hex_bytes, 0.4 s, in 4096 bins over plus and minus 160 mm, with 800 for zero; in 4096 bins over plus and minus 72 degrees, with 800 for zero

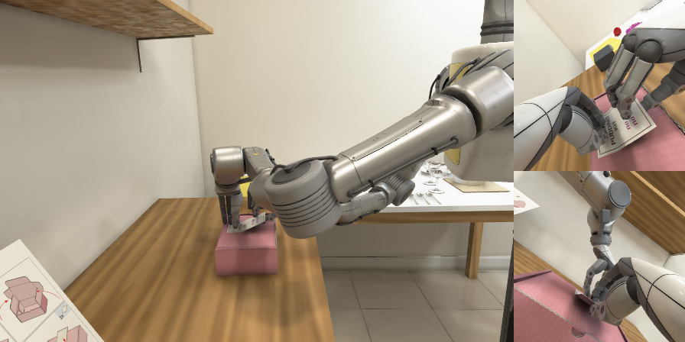R -7 379 972, -70 71 3, -71 -70 2, 14, tips 16 34 134, 25 64 135, 7 65 135, -11 62 131. L -82 401 977, -1 100 1, 14 1 -99, 10, tips 17 -41 130, 24 -65 133, 6 -69 133, -11 -75 131. Base. Camera 489, -1 25 97, 100 5 0

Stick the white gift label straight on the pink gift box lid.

7FE6B46E7800800800D6D80F83E80180080080080080080080080C8028078017FB800800800AB87EF8F984881A73F838805797830800800800800800800
